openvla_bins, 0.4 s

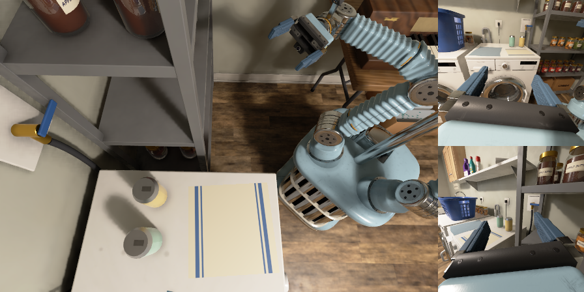R 168 -237 518, -75 53 -40, -61 -79 10, 94. L 616 348 444, -99 -12 11, 16 -86 49, 94. Camera 645, 1 -37 -93

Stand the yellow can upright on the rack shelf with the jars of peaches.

118 128 100 56 135 137 255 128 128 128 128 128 128 255
